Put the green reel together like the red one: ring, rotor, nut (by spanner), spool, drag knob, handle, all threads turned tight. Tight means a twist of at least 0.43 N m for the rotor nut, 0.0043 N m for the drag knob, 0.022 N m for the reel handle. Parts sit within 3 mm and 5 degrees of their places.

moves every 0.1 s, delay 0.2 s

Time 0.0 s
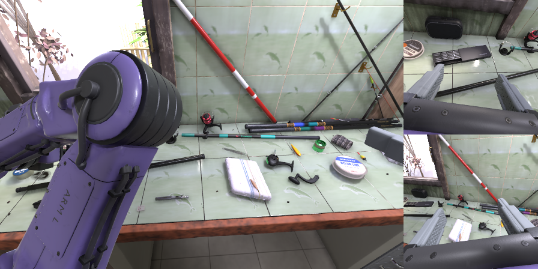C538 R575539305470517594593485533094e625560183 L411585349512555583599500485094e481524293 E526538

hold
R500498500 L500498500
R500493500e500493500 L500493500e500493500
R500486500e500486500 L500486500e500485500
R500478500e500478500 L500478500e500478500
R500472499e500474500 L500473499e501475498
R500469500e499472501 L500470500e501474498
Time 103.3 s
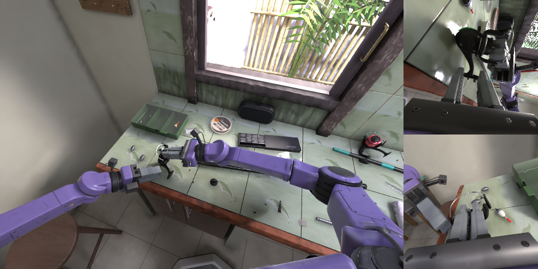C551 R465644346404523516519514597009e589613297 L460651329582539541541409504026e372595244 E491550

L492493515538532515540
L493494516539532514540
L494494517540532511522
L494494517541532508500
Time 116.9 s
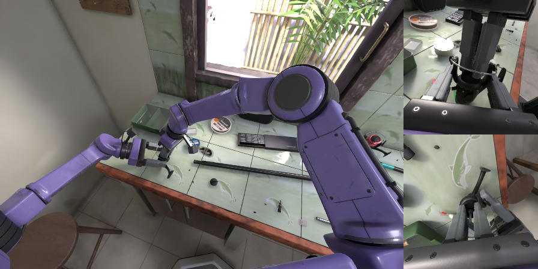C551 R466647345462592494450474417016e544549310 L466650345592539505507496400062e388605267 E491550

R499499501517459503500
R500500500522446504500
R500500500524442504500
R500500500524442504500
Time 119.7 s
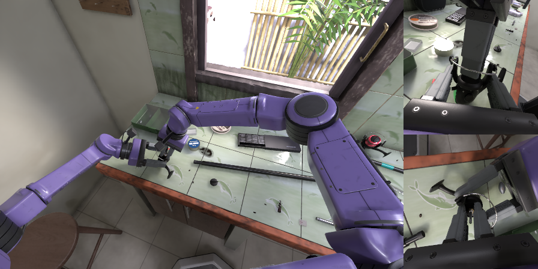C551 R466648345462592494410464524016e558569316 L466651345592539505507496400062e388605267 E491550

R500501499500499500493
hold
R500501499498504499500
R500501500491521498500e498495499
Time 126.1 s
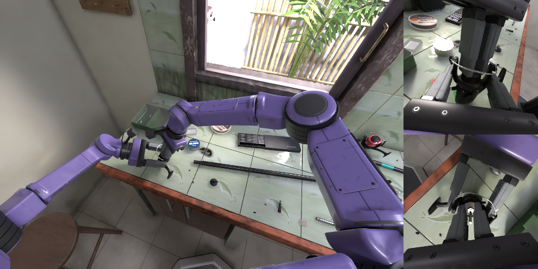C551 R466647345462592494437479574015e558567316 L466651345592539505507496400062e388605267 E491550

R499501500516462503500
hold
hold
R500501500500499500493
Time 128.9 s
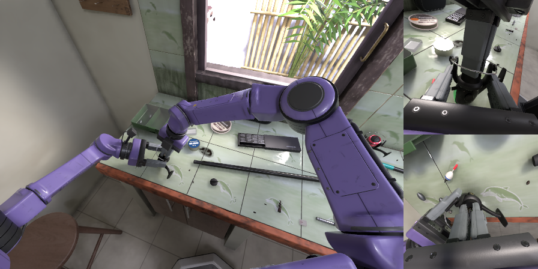C551 R466647345462592494573526437009e551556313 L466651345592539505507496400062e388605267 E491550

hold
hold
hold
R500501500492520498500
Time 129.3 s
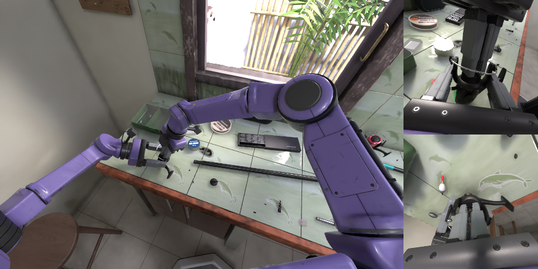C551 R465647345462592494555517418009e551556313 L466651345592539505507496400062e388605267 E491550

R500501500484540497500
R500501500478555496500
R500501500476558496500
R499500500476559496500
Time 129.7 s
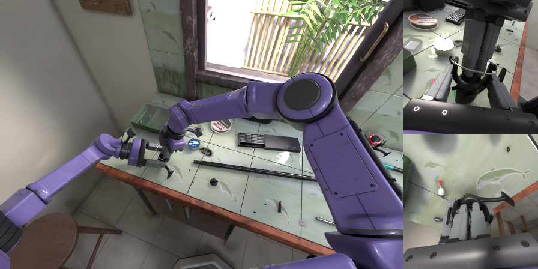C551 R466647345462592494536509407009e550555313 L466651345592539505507496400062e388605267 E491550

R500500500477555496506
R499500500484538497500e489492495
R500501501
hold
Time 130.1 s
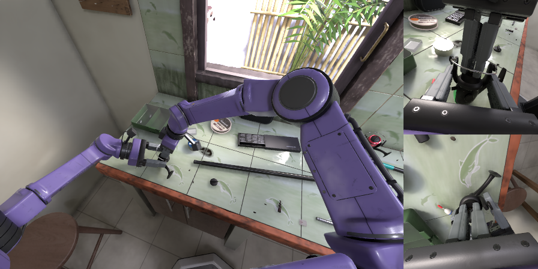C551 R466647345462592494458477412015e545550311 L466651345592539505507496400062e388605267 E491550

R500501501501497500500
R500500500509479501500
R500500500517460503500
R500500500522446504500
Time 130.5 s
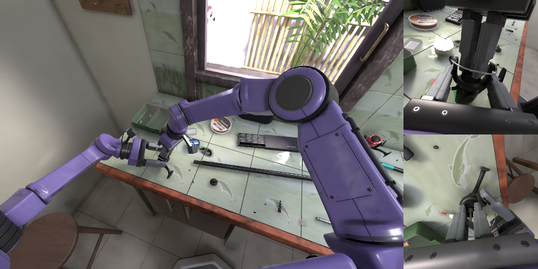C551 R466647345462592494451474417015e545550310 L466651345592539505507496400062e388605267 E491550

R500500500523442504500
R500500501524442504500
R500500500524442504500e508509504
R500500500525441504500
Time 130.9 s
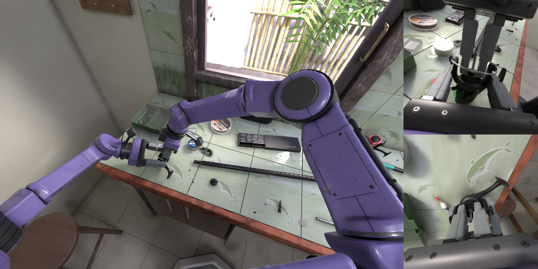C551 R466647345462592494507496400015e549553312 L466651345592539505507496400062e388605267 E491550

R500500500524441504500
R500500501524441504500
R500500500524442504500
R500500500524442504500
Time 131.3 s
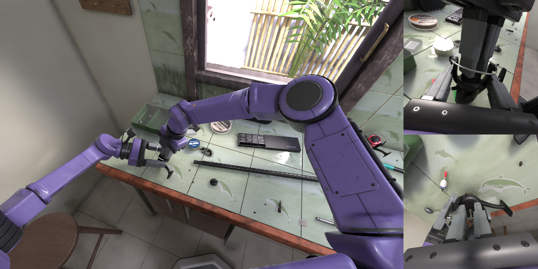C551 R466647345462592494571525434015e552557314 L466651345592539505507496400062e388605267 E491550

R500500500524441504500e505508502
R500500501524441504500
R500500501524441504500
R500500500524441504500
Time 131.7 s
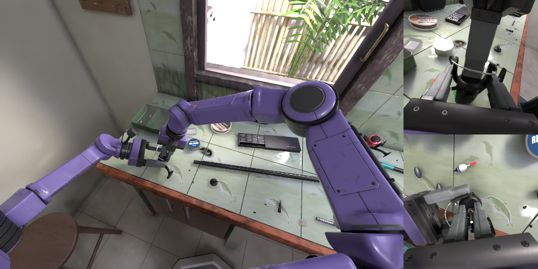C551 R466647345462592494592538508015e554561315 L466651345592539505507496400062e388605267 E491550

R500500500524441505500
R500501499524441504500e503506501
R500500500524442504500
R500500500524441504500
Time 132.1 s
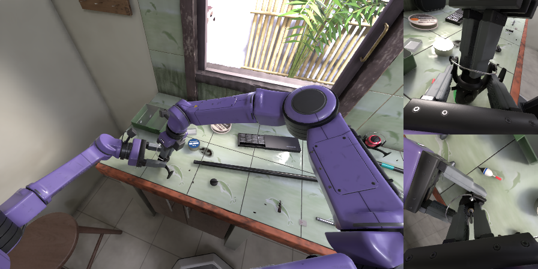C551 R466647345462592494556528578015e556564315 L466651345592539505507496400062e388605267 E491550

R500500500524441504500
R500500500524441504500
R500500500524441504500e502502500
R500500500524441504500
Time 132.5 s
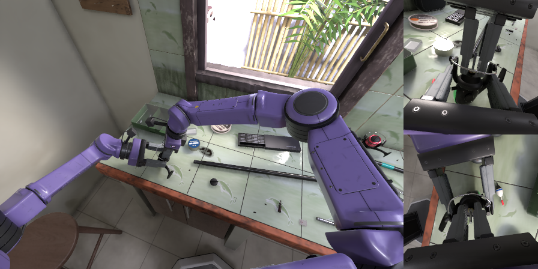C551 R466647345462592494486501599015e557566315 L466651345592539505507496400062e388605267 E491550

R500500500524441504500
R500501500524442504500
R500501500522445504500
R499501500515462503500
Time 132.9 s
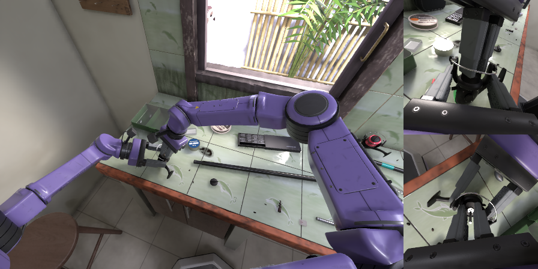C551 R466647345462592494424473559015e558567316 L466651345592539505507496400062e388605267 E491550

R499500501507481501500
R500501500502495500500
R500501500500500500493
hold
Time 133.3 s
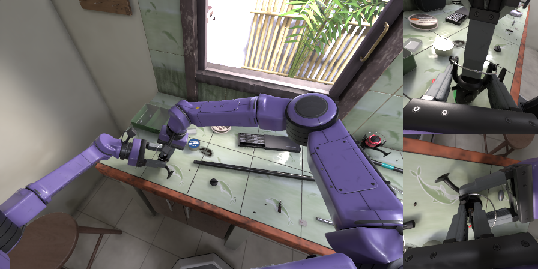C551 R465647345462592494408462507015e558569316 L466651345592539505507496400062e388605267 E491550

R500501500500500500500
hold
R500501500499503499500
R500501500492520498500
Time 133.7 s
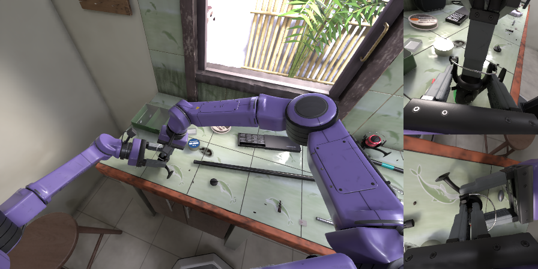C551 R466647345462592494408462507009e559569316 L466651345592539505507496400062e388605267 E491550

R500500500484538497500
R500501500479551497500e497495500
R500501500477555496500
R500500500477556496500
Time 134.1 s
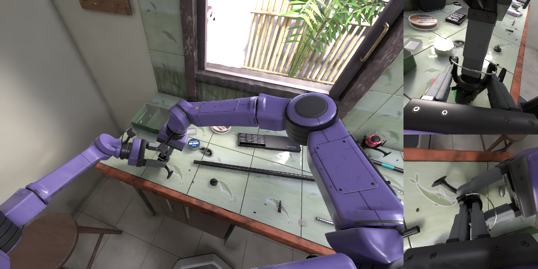C551 R466647345462592494414467538009e558568316 L466651345592539505507496400062e388605267 E491550

R500500500477556496500
R499500500477555496500
R499500500477555496500
R499501500477556496500
